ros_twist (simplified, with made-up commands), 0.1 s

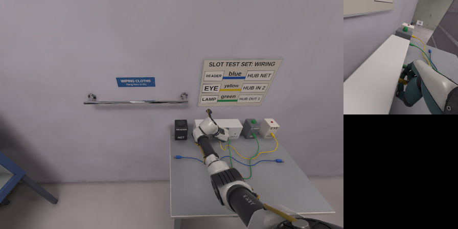R 531 -533 43, 35 -15 -93, -39 -92 0, 3, tips 16 35 106, 18 59 108, 6 46 63, -10 44 55, -22 42 51. Base. Camera 74 -36 706, 73 -29 -62, -37 -93 0

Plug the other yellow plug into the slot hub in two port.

twist: {linear: {x: 0.004, y: -0.002, z: -0.004}, angular: {x: 0.00, y: 0.02, z: 0.00}}
gripper: {position: 0.008}
thumb: {thumb_x: -0.002, thumb_y: -0.025, thumb_z: 0.002}
index: {index_x: -0.002, index_y: 0.029, index_z: 0.003}
middle: {middle_x: 0.000, middle_y: 0.000, middle_z: 0.000}
ring: {ring_x: 0.000, ring_y: 0.000, ring_z: 0.000}
little: {little_x: 0.000, little_y: 0.000, little_z: 0.000}
cmd_vel: {linear: {x: 0.000, y: 0.000}, angular: {z: 0.00}}
